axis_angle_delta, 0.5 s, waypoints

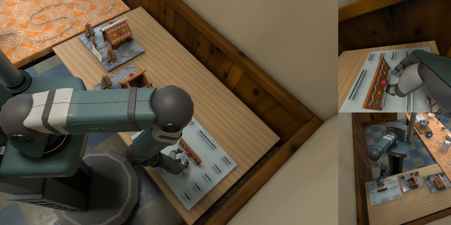R 488 10 75, 59 56 -58, 49 -82 -29, 18, tips 15 24 125, 15 70 126, 6 43 74. Base. Camera 340 -249 998, 10 45 -89, 100 -5 8

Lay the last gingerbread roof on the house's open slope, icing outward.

position: 0.9 0.6 -1.4; rotation: 0.80 0.29 0.52 0.8; gripper: 1.7; thumb: 0.0 0.0 0.0; index: 0.0 0.0 0.0; middle: 0.0 0.0 0.0
base: 0.0 0.0 0.0
